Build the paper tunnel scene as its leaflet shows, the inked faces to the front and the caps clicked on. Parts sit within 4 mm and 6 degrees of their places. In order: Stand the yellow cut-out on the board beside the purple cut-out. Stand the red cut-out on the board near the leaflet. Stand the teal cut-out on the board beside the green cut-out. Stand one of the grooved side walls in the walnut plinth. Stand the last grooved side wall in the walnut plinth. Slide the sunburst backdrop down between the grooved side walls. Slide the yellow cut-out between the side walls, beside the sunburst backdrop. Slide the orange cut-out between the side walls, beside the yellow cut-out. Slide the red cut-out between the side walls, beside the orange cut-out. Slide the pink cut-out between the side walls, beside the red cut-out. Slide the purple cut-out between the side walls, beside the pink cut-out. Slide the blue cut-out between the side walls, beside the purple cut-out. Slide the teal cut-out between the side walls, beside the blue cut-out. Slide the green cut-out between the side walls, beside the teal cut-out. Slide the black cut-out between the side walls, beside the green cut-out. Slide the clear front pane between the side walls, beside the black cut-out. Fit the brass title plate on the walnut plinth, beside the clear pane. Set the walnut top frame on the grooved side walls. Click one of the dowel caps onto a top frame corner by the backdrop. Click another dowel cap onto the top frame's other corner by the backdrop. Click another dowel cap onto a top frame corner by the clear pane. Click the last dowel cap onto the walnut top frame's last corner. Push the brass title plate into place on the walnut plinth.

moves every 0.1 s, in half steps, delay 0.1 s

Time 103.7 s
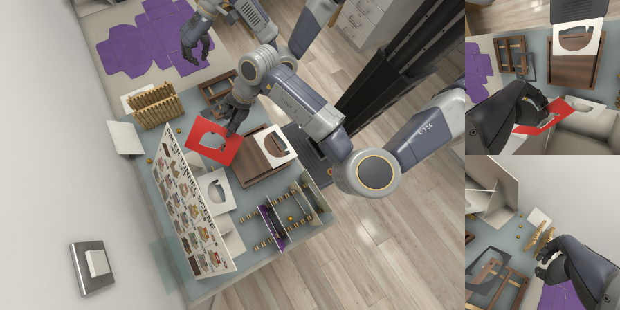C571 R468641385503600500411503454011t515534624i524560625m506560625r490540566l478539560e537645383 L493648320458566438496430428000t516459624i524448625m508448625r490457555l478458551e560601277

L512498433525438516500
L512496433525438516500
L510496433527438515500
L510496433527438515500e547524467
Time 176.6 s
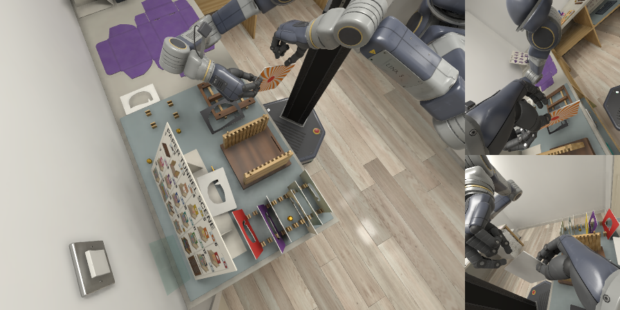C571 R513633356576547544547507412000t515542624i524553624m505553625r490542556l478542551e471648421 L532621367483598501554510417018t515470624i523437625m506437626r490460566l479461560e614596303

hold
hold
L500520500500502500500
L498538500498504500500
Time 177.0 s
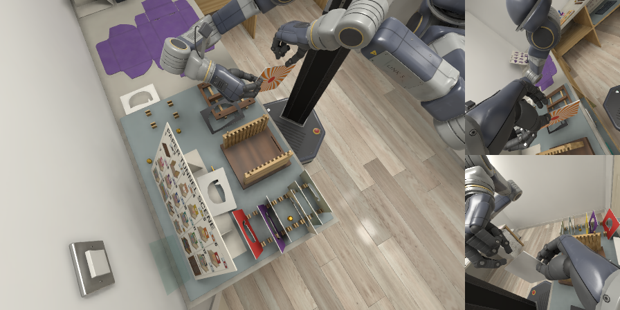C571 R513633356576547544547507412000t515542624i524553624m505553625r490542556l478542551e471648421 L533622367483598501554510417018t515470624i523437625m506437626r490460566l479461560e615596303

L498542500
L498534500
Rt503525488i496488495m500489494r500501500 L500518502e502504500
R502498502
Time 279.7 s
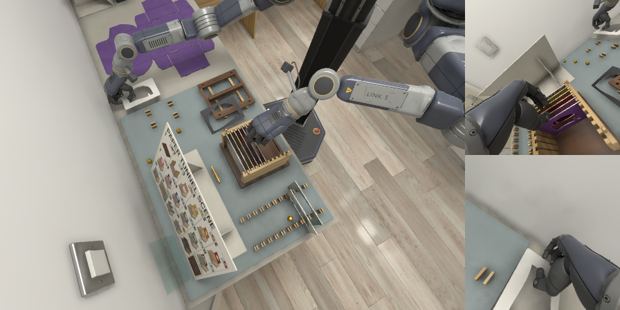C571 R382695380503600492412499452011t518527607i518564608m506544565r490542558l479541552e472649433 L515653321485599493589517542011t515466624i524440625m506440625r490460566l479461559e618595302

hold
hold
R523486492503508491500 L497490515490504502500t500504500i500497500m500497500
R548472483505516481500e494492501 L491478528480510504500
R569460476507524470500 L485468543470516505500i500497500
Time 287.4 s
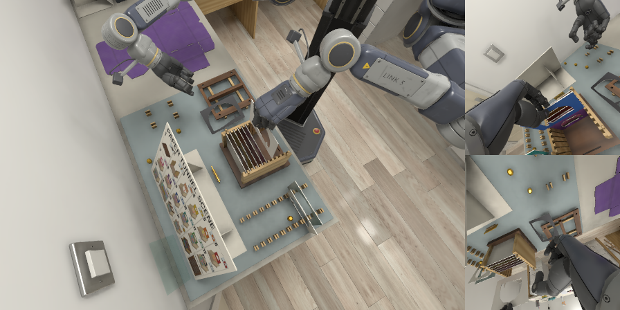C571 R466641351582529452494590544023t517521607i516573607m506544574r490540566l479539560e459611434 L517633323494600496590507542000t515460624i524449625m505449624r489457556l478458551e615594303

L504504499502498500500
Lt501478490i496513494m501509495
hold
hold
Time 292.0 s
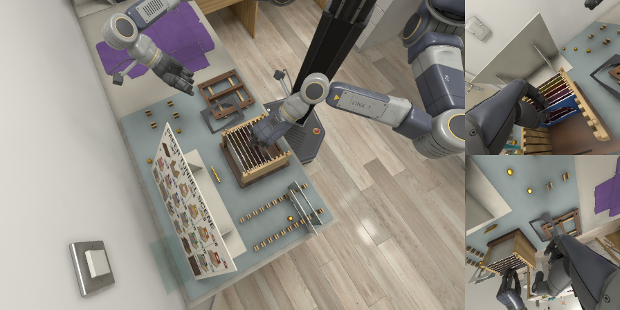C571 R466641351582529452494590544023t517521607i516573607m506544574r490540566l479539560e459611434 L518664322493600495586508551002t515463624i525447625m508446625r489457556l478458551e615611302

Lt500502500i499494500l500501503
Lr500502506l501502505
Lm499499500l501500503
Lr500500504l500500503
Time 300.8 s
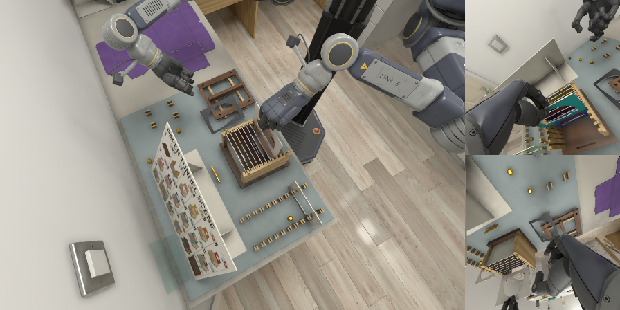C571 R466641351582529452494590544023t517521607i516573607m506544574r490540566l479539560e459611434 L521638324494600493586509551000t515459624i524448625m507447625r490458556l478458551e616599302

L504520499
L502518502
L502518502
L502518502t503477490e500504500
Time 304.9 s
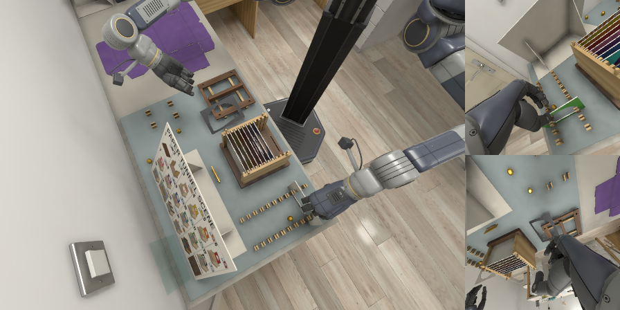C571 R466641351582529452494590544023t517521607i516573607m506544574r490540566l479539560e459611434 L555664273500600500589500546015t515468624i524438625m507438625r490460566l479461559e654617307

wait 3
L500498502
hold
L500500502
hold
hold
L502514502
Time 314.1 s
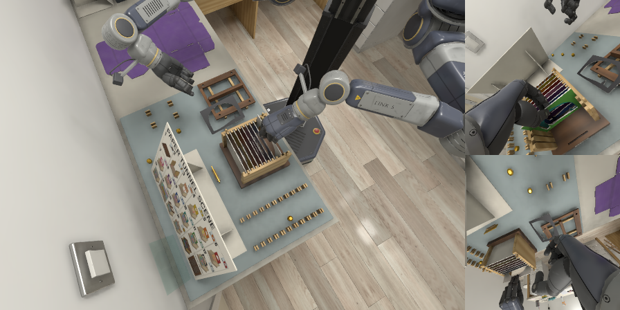C571 R466641351582529452494590544023t517521607i516573607m506544574r490540566l479539560e459611434 L525660325492600498594508534000t516460624i524447625m509449625r490457556l478458551e625605301

L502514502
hold
hold
hold
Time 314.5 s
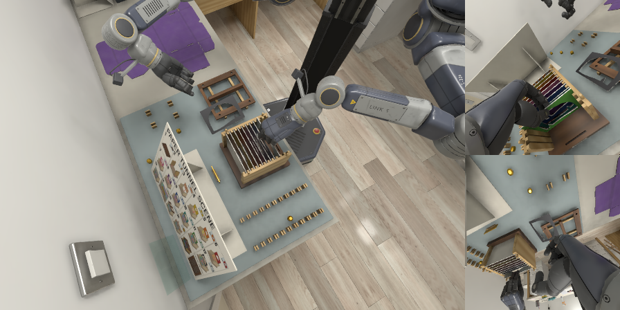C571 R466641351582529452494590544023t517521607i516573607m506544574r490540566l479539560e459611434 L524664326492600498594508534000t516460624i524447625m509449625r490457556l478458551e625608301

Rt500500501i500501502m500500501
Rt500496508i500507510m499501511
Rt502484516i501520517m498512533
Rt501474515i505527513m499541546
Rt498473507i506519506m501554536
Rt498485501i506507501m502543516
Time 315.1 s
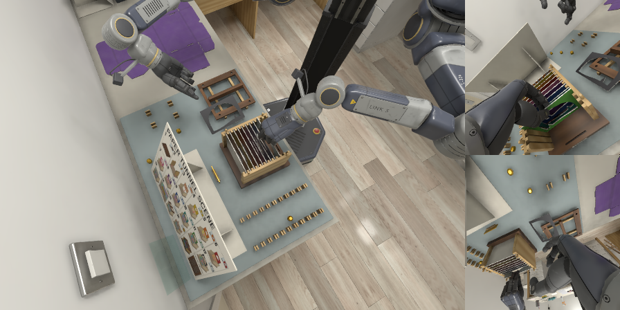C571 R466641351582529452494590544057t518504623i518595625m504558610r490540566l479539560e459611434 L524664325492600498594508534000t516460624i524447625m509449625r490457556l478458551e625608301

Rt498493499i503504499m501526502
hold
hold
hold
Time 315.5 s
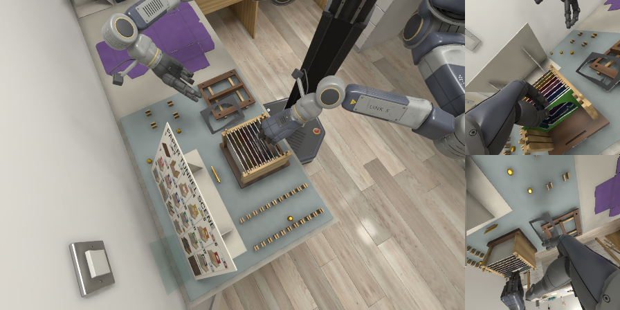C571 R466641351582529452494590544096t516488623i523605624m506605626r490540566l479539560e459611434 L524663325492600498594508534000t516460624i524447625m509449625r490457556l478458551e625608301

Rt499512501i500491501m500492500 Lt501489496i499504499m497507496
R502500502498498500500t499516501i500488501m500488500e500492500 L502496500t500501500i500501500m500501500
R501502504488492500500t500514501i500487501m500489500e498488502 L504478499t500502500i500499500m501499500
R499504506477484498500t500512500i500489500m500489500 L504458501t500502500i500497500m501497500e504470499
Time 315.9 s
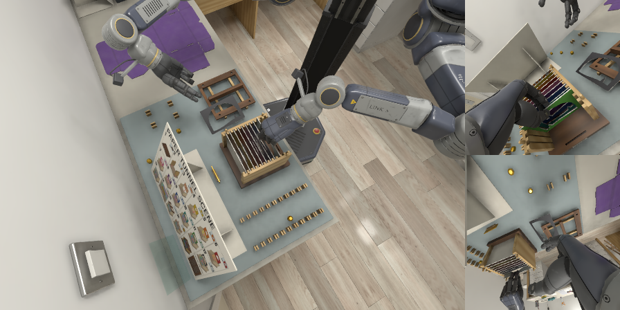C571 R466641351583529452493590542079t515501624i523595625m506597625r490540566l479539560e459611434 L524663325492600498594508534000t516462624i524447626m508449625r490457556l478458551e625608301

R498508511465474498500t500513500i500489500m500488500 L505450503t500502500i500496500m501496500e498466502
R496512511455468498500t500512500i500490500m500488500 L504456501t499505500i500495500m501492500r500501502l500501501e498474502
R496516511449464497500t500511500i500489500m500488500 L502474502t499503500i500496500m499493500r500500504l501503503e502488500
R496516511445462498500t500509500i500488500m500488500 L502490500m498496500r500501504l501502505
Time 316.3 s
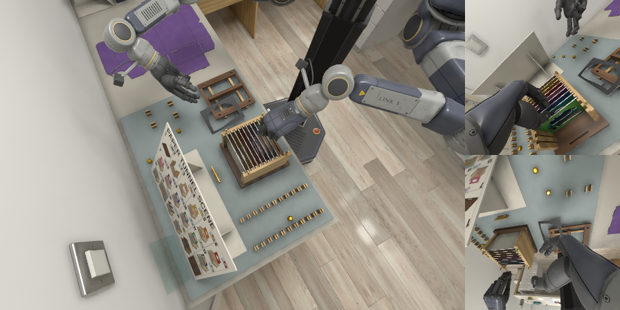C571 R465643353592515464489599513051t515516625i523581626m506582626r490540566l479539560e460615436 L525653326492600497594508534009t516466624i524442625m509442625r490457557l478459551e625602301

R498516513445462500500t500509500i500488500m500488500 Lm498499500r500503504
R498516513443464502500t500509500i500487500m500487500 Lm498500500r500502504l500500502
R498518513442466504500t500510500m500488500 Lr500501505l500500503
R498520513440468505500t500504500i500493500m500494500
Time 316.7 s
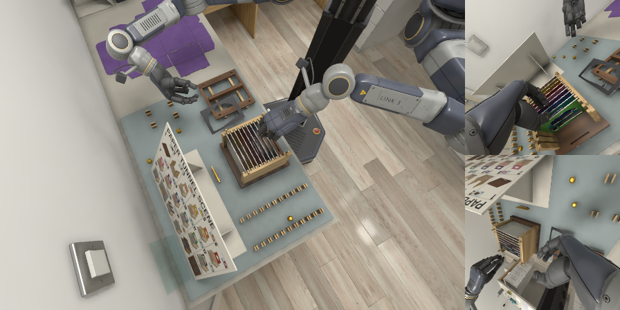C571 R464647357599505487492595469023t515527625i523565626m506566626r490540566l479539560e462625435 L525653325492600498594508534011t515466624i524440625m507439625r490460563l479461556e625601301

R498522513440470507500t500504500m500497500e509532492 Lt500501500
R498524513441474509500t500503499i500496499m500497499e509530494 Ll500500502
R499524514439476509500t501507498i500496498m500495498r500500497l500500498e509532492
R499524514437476511500t500501500i500501500m501500500r501500500l500500501e511530492
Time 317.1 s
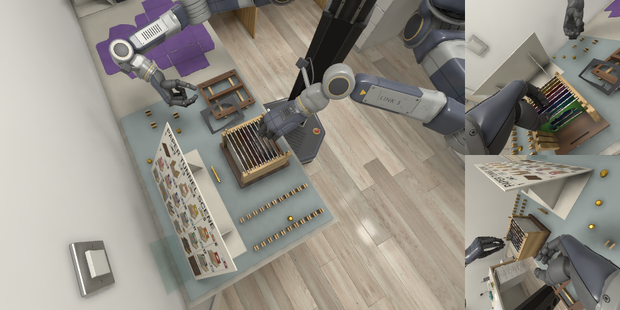C571 R463652359600507504497575434013t515532625i523560626m506561626r490540566l479539560e464633434 L525653325492600498594508534012t515467624i524440625m506439625r490460566l478461559e625602301

R499528516437478513500i500502501r500500501l500500501
R499530516437480513500m500502501l500500501
R499532516438484515500
R499534516436486517500
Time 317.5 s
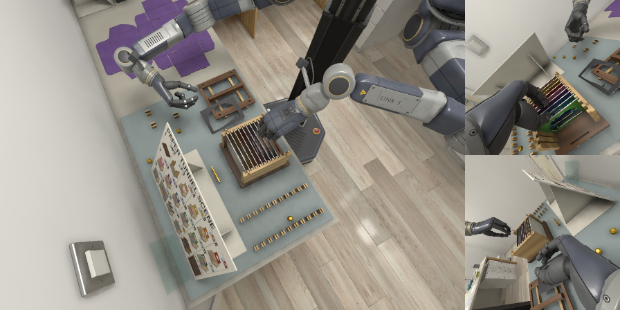C571 R461659363596523514507531405012t515533624i523560626m506560625r490540566l479539560e467640433 L525653325492600498594508534012t515467624i524440625m506439625r490460566l478461560e625602301

R500536520436488519500e514524501
R500538520437490521500e514522501
R500542520437492521500e516524501
R500544520437494523500
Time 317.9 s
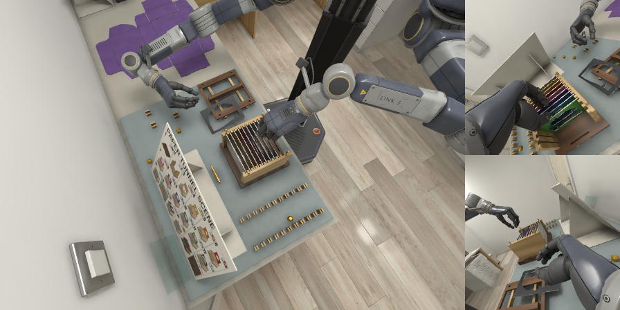C571 R460669367590542506513486402012t515533625i523560626m506560625r490540566l478539560e470646433 L525653325492600498594508534012t515467624i524440625m506439625r490460566l478461560e625601301

R500546520437498525500
R500550522438500527500
R500554524440500529500
R500554524440502529500
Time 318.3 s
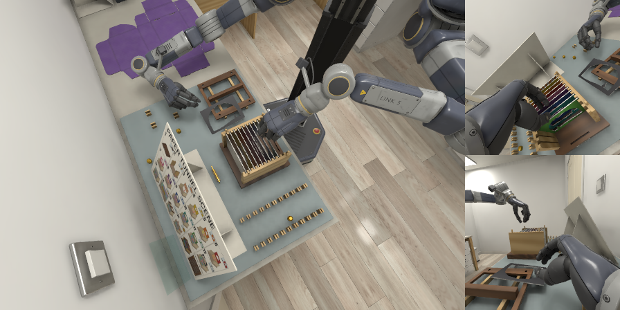C571 R459680371581557484522446418012t515533625i523560626m506560625r490540566l478539560e475652434 L525653325492600498594508534012t515467624i524440625m506439625r490460566l478461560e625602301

R500550520444504528500e509510503
R501544518452504525500e494492509
R500532514465502518500e483480507
R502520510478502512500e482478503
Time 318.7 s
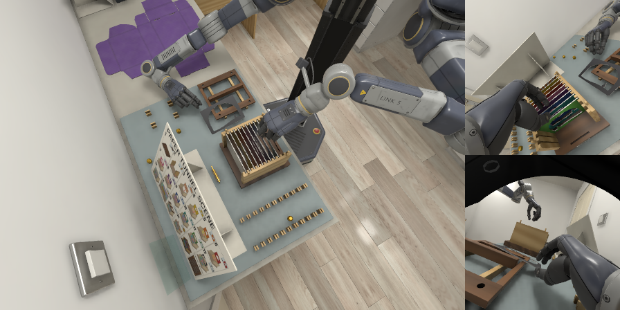C571 R458691374568560459532424443012t515533625i523560626m506560625r490540566l478539560e477655436 L525653325492600498594508534012t515467624i524440625m506439625r490460566l478461560e625602301

R503510504489500506500e487484496
Re493492495 L504498501
hold
hold
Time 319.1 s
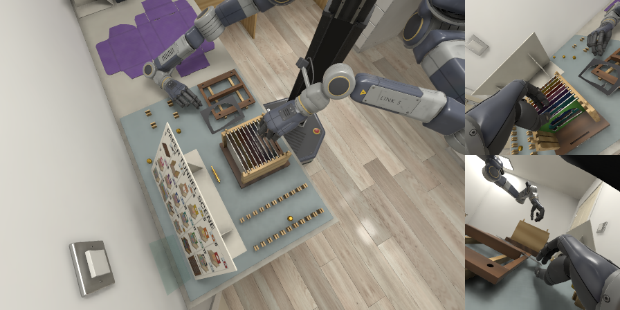C571 R458693374566560454535422449012t515533625i523560626m506560625r490540566l478539560e474651436 L525653325492600498594508534012t515467624i524440625m506439625r490460566l478461560e625602301

R515500491
R525502483
R527502481
R523502484
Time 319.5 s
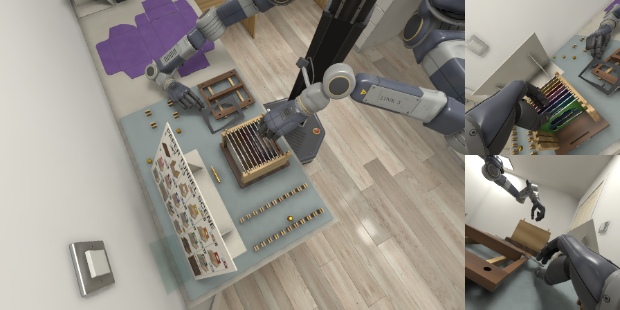C571 R461694372566560454535422449012t515533625i523560626m506560625r490540566l478539560e476653437 L525653325492600498594508534012t515467624i524440625m506439625r490460566l478461560e625602301

R522502486
R520502486
R513500492
hold
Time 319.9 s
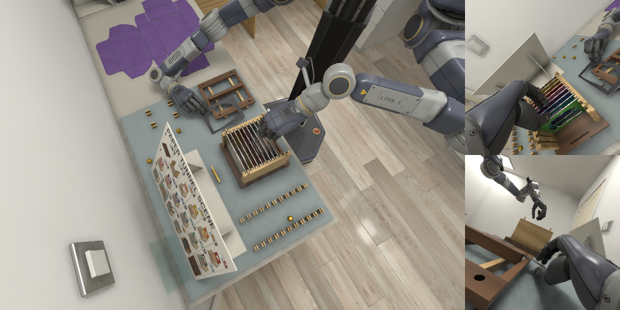C571 R465695369566560455535422448012t515533625i523560626m506560625r490540566l478539560e478655439 L525653325492600498594508534012t515467624i524440625m506439625r490460566l478461560e625602301

hold
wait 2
Rt500505500i500495500m500495500
Rt500506500i500494500
Rt500506500i500493500m500494500
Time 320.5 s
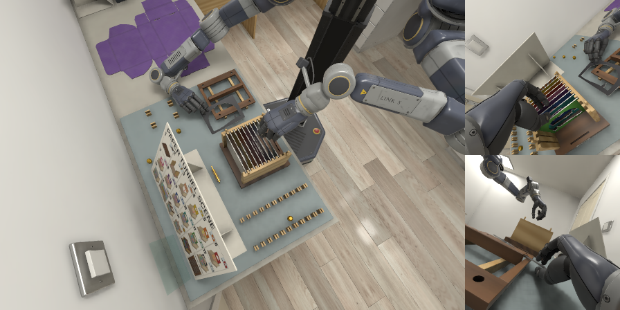C571 R465694369566560454535422449007t515535625i524558626m506558626r490540566l478539560e479656439 L525653325492600498594508534012t515467624i524440625m506439625r490460566l478461560e625602301

Rt500505500i500494500m500494500
Rt500505498i499496498m500498498
Rt501515494i498492496m500494496r500501498l501500498
R504500501t503524489i497489494m499490493r500500497l501500497
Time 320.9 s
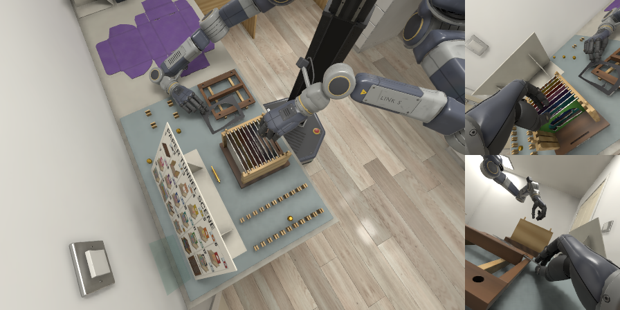C571 R465694369566560454535422449001t515538625i524554626m506554625r490540566l478539560e479656439 L525653325492600498594508534012t515467624i524440625m506439625r490460566l478461560e625602301

Rt503525488i497487494m499489494r500500497
R502500502500500502500t503524489r500500497l501500497
Rr500500497
R502500502500500502500r500500497l501500498
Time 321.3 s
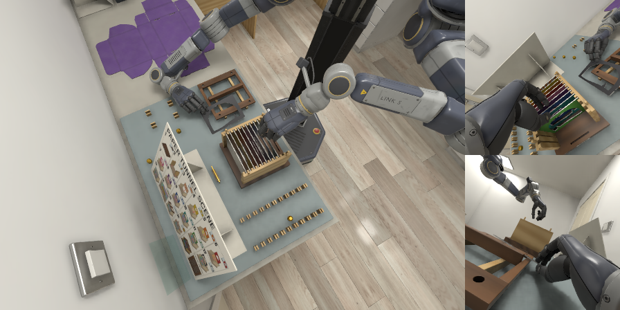C571 R465694369566559454535421449000t515540624i523553625m506555625r490540562l479539556e479656439 L525653325492600498594508534012t515467624i524440625m506439625r490460566l478461560e625602301

Rr500500497l500500498
hold
R504496499r500501497l500501498
R508484499
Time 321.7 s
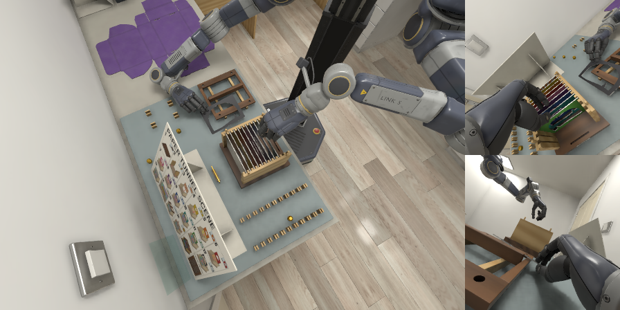C571 R465694369566559454535421449000t515540624i523553625m506555625r490540559l479539554e479656439 L525653325492600498594508534012t515467624i524440625m506439625r490460566l478461560e625602301

R515466495500500500500
R523448492r500501499l500501499e510498533
R525436490e508496535
R523440492e509496527
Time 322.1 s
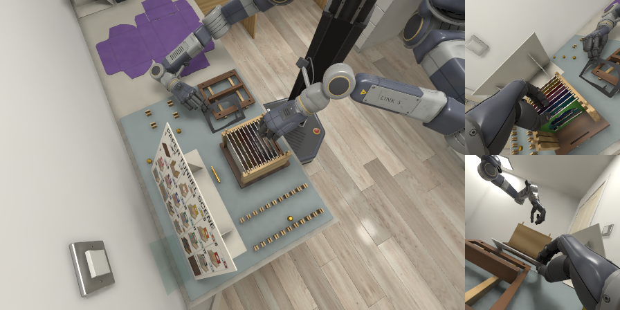C571 R469686367566559454535421449000t515542623i523553625m506553624r490541557l479541552e481656444 L525653325492600498594508534012t515467624i524440625m506439625r490460566l478461560e625601301

R519452493t502521491r499501499l500501499e507498517
R511472496
hold
hold
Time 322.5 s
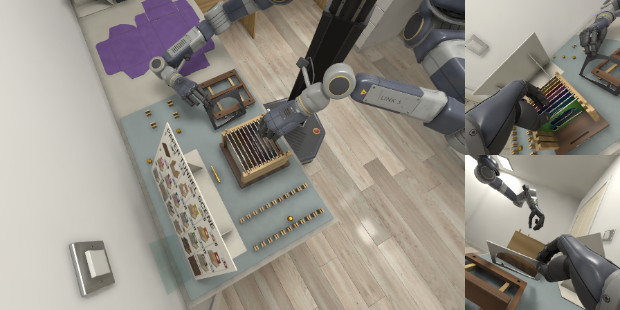C571 R471678366566559454535422449000t515542623i523553625m506554625r490542556l478542551e482656449 L525653325492600498594508534012t515467624i524440625m506439625r490460566l478461560e625601301

hold
R509474494501496504500 L505482517498502498500t500503500i499496500m500497500
R518444485502492510500 L509462537495506497500
R522418478502490514500e474470505 L510442557493510497500e479454506
R528402473503488516500e465458500 L513430571493512495500e472442511
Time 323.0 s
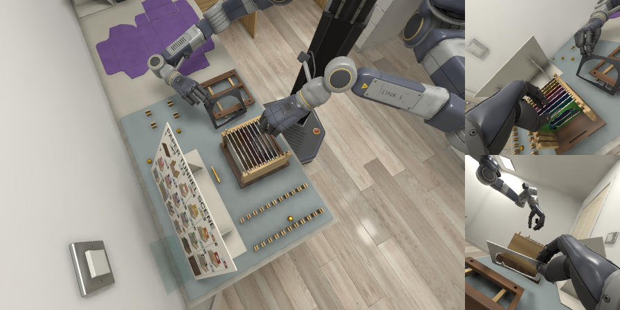C571 R473673364565562456539423449000t515542623i523553625m506554625r490542556l478542551e481654449 L525649329494600496594507532017t515469624i523437625m506437625r490460566l478461560e624599301

R531392470503486518500e458450491 L512422577493512493500e462438515
R533390466505484517500e454444480 L508418578491514494500e457440520
R536390463505482519500e449436466 L503416577489516494500e445458520
R540392460504482522500e450426456 L495416574488520492500e426486519
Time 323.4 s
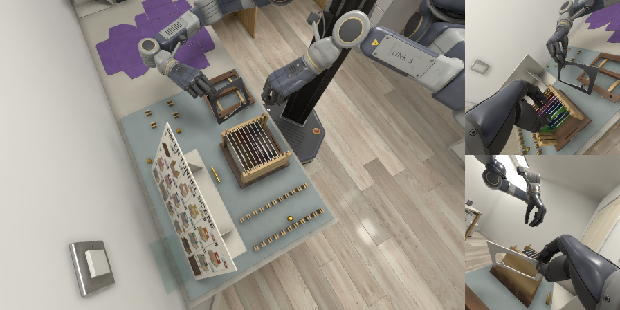C571 R478651358561571465554431452000t515542623i523553625m506554625r490542556l478542551e472644448 L527633345497599490597505523018t515470624i523436625m506437625r490460566l478461560e616585305

R545396455504480524500e451416442 L481414564486524488500e409494526
R550402448505476526500e456408425 L462418549481528487500e403494538
R557412441506472532500e462400403 L438440517479532487500e419494537
R565428434509468537500e478394386 L422466483479532487500
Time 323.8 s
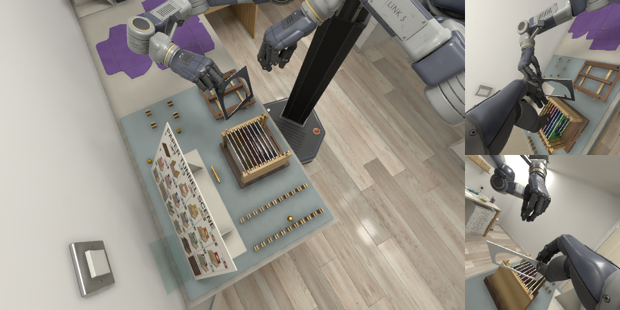C571 R487629348551583478573444460000t515542623i523553625m506554625r490542556l478542551e462625435 L523615358502598479600499505018t515470624i523436625m506437625r490460566l478461560e598582311

R572458426509466539500e496406377 L430498462484524489500
R571490429509468539500t503519491m499489494r500501500e515426378 L452524456489516494500e485506507
R557506445506474532500e521452403 L478538465494510499500e497528492
R540510464504482522500e521472433 L496538478e503534485
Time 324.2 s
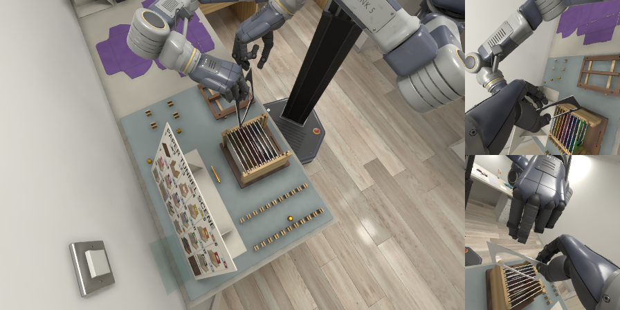C571 R500620333529596495593471477000t515542623i523553625m507554625r490542556l478542551e460605410 L508613352505594467599490487018t515470624i523436625m506437625r490460566l478461560e589582316

R520508484502490510500e512488465 L503524493
L502508500
R503500504498500500500
R502498502
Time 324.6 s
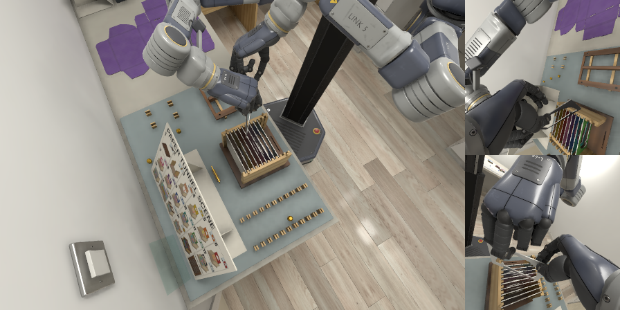C571 R504622328520598499597480486000t515542623i523553625m507554625r490543556l478542551e463601401 L507618349504594466598490485018t515470624i523436625m506437625r490460566l478461560e589587314

L504502499
L505518493
L506532489500498500500
L506534487
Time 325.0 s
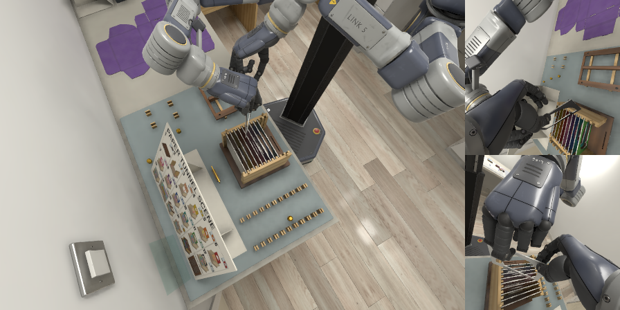C571 R504622328519598498597480486000t515542623i523553625m507554625r490543556l478542551e463601401 L507620348504594466598490485018t515470624i523436625m506437625r490460566l478461560e590588313

L504530489
L503518495
hold
hold
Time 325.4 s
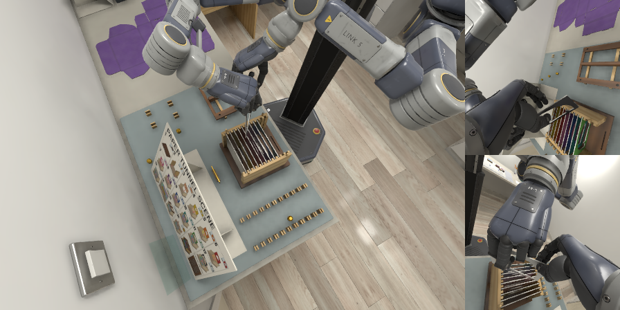C571 R504622328520598498597480486000t515542623i523553625m507554625r490543556l478542551e463601401 L508626346504594466599490486018t515470624i523436625m506437625r490460566l478461560e591591312

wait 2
Lt500497500i500504500m500504500
Lt500496500i500505500
Li500505500m500505500
Lt500497500i500505500m500505500
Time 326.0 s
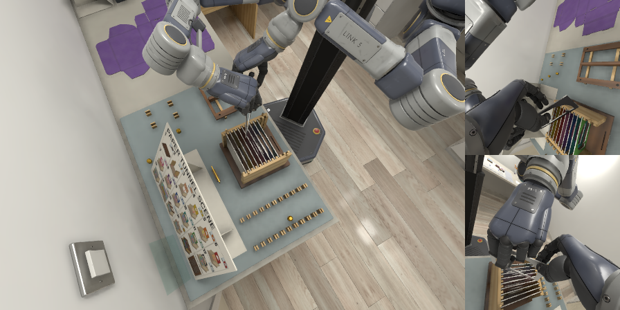C571 R504622328520598498597480486000t515542623i523553625m507554625r490543556l478542551e463601401 L508626346504594466599490486013t515468624i523439626m506439625r490460566l478461560e591591312

Lt500497500i500505500m500505500
Li500506500m500505500
Lt500497501i500506500m500505500
Rt503518492i497487494m498488493 Lt500497501m500504500
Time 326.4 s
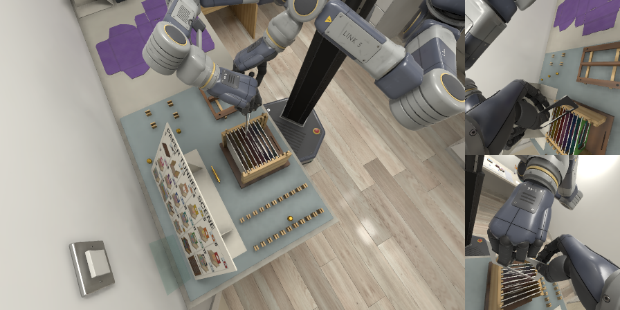C571 R504622328520598498597480486000t515542623i523553625m507554625r490543556l478542551e463601401 L508626346504594466599490486003t515464624i523446626m506445625r490460566l478461560e591591312

Lt500496500
Lt500494498i499504498m500502498
Lt501485494i498509497m499507496r500500498l501500498
Lt502477490i497512495m499511494r500500497
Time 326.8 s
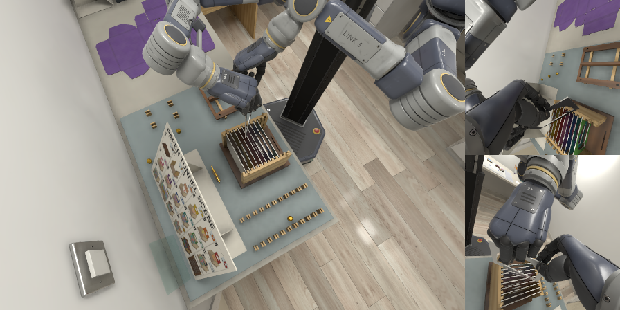C571 R504622328520598498597480486000t515542623i523553625m506553624r490543556l478542551e463601401 L508626346504594466599490486000t515463625i524449626m506448626r490460566l478461560e591591312

Lt503475489i496514494m499512494r500500497l501500497
Rt502514495i498490496m499492496 Lt503475489r500500497
Rt501505499i500497499m500497499 Li497511495r500500497l501500498
R502494502t500499500i500501500m500501500 Lt504473488r500500497l500500498
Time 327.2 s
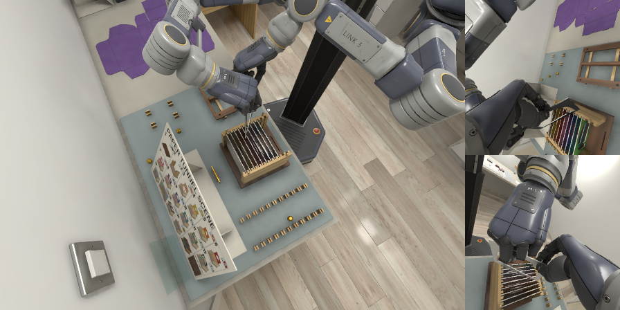C571 R504622328520598498597480486000t515542623i523553625m506553624r490543556l478542551e463601401 L508626346504594466599490486000t515462624i523451625m507450625r490460562l479461557e591591312

R500476502t500498500i500502500m500502500 Lr500500497l500500498
R496460501500502500500t500497499i500503499m500503499
R488464500502510498500t500497500i500504500m500504500 Lt503474489r500499497l500499498
R482484499503520495500t500491500i500509500m500509500r500499502l500498504
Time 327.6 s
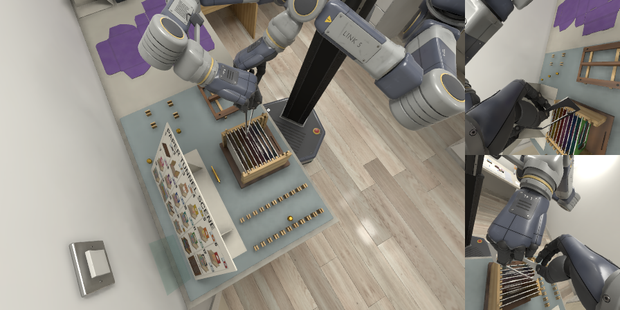C571 R503617328520598498597480485001t515539623i523556625m506556624r490543556l478542551e463599401 L508626346504594466599490486000t515461624i525451625m507450625r490460559l479461554e591591312

R475520494503536491500t500491501m500508501r500498506l500499503e485518543
R470556491504550487500r500499504l501498505e480538560 L504500499500498500500r499499499l500499499
R466572492505558485500l501500503e482550568 L516502489507486505500
R466574492506560487500r500500502l500500503e488554569 L532504474514474510500e541510479
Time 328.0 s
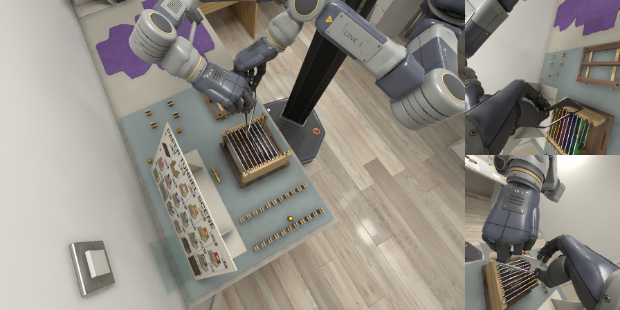C571 R498621327525597495588475461019t515530624i523564625m506564625r490541561l478540555e460602409 L508626346505594466599490486000t515461624i525451625m507449626r490459557l479459552e591591312

R470572489506560487500t500499500i501501500l500500502e494550566 L550506459521458515500t504475489m498513493r500498499l500499499e563516468
R472572489504558487500r500500502e499544563 L562508448528448519500e579526466
R474566490504552487500r500500502l501500501e502538557 L565510446530446519500e586534468
R477556494504546489500r500500502l501500501e504530546 L561514453527450517500e577536478
